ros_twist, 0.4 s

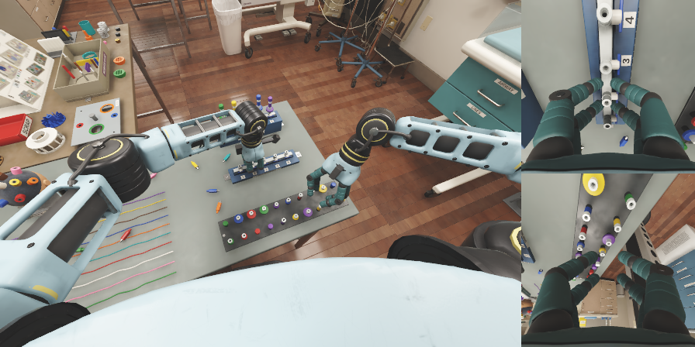R 300 -213 116, -24 36 -90, -84 -54 0, 26, tips 19 -21 131, 19 21 131, -19 21 131, -19 -21 131. L 482 -47 34, 2 2 -100, -99 -16 -2, 8, tips 19 10 130, 19 -14 131, -19 -13 130, -19 11 130. Base. Head -10 60. Camera 119 -14 609, 49 -8 -87, -17 -98 0

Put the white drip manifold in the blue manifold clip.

right_twist: {linear: {x: 0.000, y: 0.000, z: 0.000}, angular: {x: 0.00, y: 0.00, z: 0.00}}
right_gripper: {position: 0.027}
right_thumb: {thumb_x: 0.000, thumb_y: 0.000, thumb_z: 0.000}
right_index: {index_x: 0.000, index_y: 0.000, index_z: 0.000}
right_middle: {middle_x: 0.000, middle_y: 0.000, middle_z: 0.000}
right_ring: {ring_x: 0.000, ring_y: 0.000, ring_z: 0.000}
left_twist: {linear: {x: 0.000, y: 0.000, z: 0.000}, angular: {x: 0.00, y: 0.00, z: 0.00}}
left_gripper: {position: 0.011}
left_thumb: {thumb_x: 0.001, thumb_y: 0.041, thumb_z: 0.018}
left_index: {index_x: 0.000, index_y: -0.066, index_z: 0.030}
left_middle: {middle_x: 0.000, middle_y: -0.056, middle_z: 0.025}
left_ring: {ring_x: 0.000, ring_y: 0.047, ring_z: 0.018}
cmd_vel: {linear: {x: 0.000, y: 0.000}, angular: {z: 0.000}}
head: {pan: 0.00, tilt: 0.00}
